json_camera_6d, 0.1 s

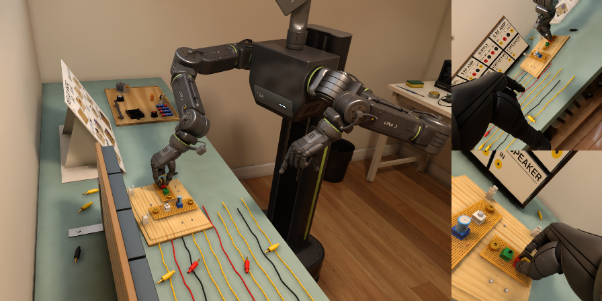R -187 95 1112, -9 87 48, -90 14 -42, 2, tips 14 29 104, 14 51 105, 5 38 52, -8 35 47, -18 35 43. L 192 49 974, -8 87 48, 97 -5 24, 60, tips 13 11 103, 13 -88 104, 5 -36 62, -9 -33 56, -18 -33 51. Base. Camera 679, 8 -87 -48
{"right": {"position": [-0.187, 0.095, 1.112], "rotation": [0.434, 0.465, -0.772, -0.896, 0.137, -0.422], "gripper": 0.002, "thumb": [0.014, 0.029, 0.104], "index": [0.014, 0.051, 0.105], "middle": [0.005, 0.038, 0.052], "ring": [-0.008, 0.035, 0.047], "little": [-0.018, 0.035, 0.043]}, "left": {"position": [0.192, 0.049, 0.974], "rotation": [-0.232, -0.488, 0.842, 0.970, -0.046, 0.240], "gripper": 0.060, "thumb": [0.013, 0.011, 0.103], "index": [0.013, -0.088, 0.104], "middle": [0.005, -0.036, 0.062], "ring": [-0.009, -0.033, 0.056], "little": [-0.018, -0.033, 0.051]}, "base": [0.000, 0.000, 0.000]}

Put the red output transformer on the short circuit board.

{"right": {"position": [-0.187, 0.100, 1.114], "rotation": [0.431, 0.467, -0.772, -0.898, 0.133, -0.420], "gripper": 0.000, "thumb": [0.016, 0.045, 0.099], "index": [0.016, 0.035, 0.100], "middle": [0.005, 0.038, 0.052], "ring": [-0.008, 0.034, 0.048], "little": [-0.018, 0.035, 0.043]}, "left": {"position": [0.192, 0.049, 0.974], "rotation": [-0.232, -0.487, 0.842, 0.970, -0.046, 0.241], "gripper": 0.060, "thumb": [0.013, 0.010, 0.103], "index": [0.013, -0.089, 0.104], "middle": [0.005, -0.036, 0.063], "ring": [-0.008, -0.033, 0.056], "little": [-0.018, -0.033, 0.050]}, "base": [0.000, 0.000, 0.000]}
